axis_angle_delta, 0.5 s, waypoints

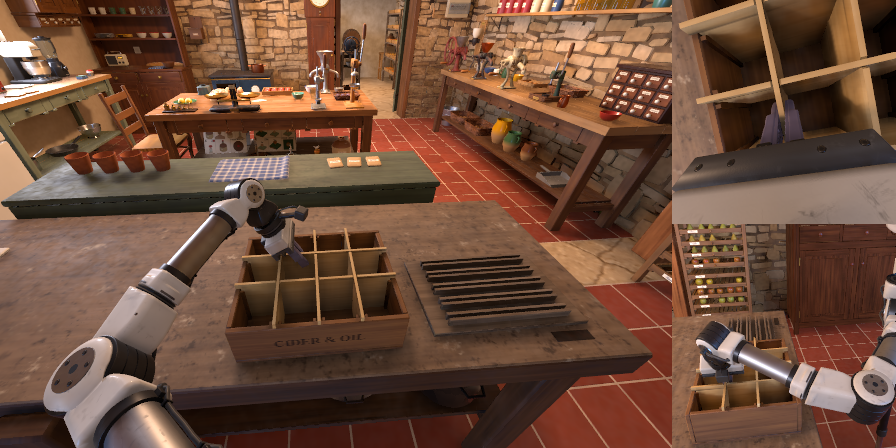R 782 2 919, -2 -49 -87, -100 4 0, 5. Base. Camera 256 -12 1409, 80 -11 -59, -13 -99 0

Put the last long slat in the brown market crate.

position: 0.0 0.0 0.1; rotation: 0.28 -0.47 -0.84 0.2; gripper: 2.2
base: -0.1 0.0 0.0
